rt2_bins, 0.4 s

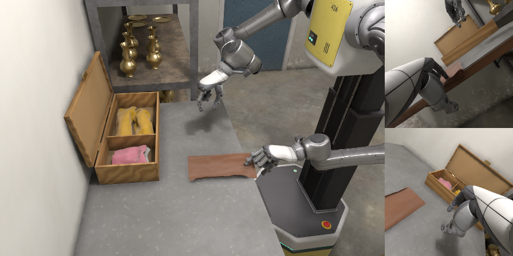R 543 50 154, 7 9 -99, 98 17 9, 22, tips 14 24 134, 16 77 136, 7 47 80, -11 43 72. L 385 231 -12, 58 -3 -81, -81 4 -58, 46, tips 12 -9 134, 16 -96 136, 7 -47 80, -10 -43 72. Base. Camera 710 924 742, -9 -78 -61, -99 12 0

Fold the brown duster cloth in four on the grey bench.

0 128 128 128 128 128 128 202 128 128 128 128 128 128 128 128 128 128 128 128 124 125 128 128 128 128 179 128 128 128 128 130 128 128 128 128 128 128 128 128 128 128
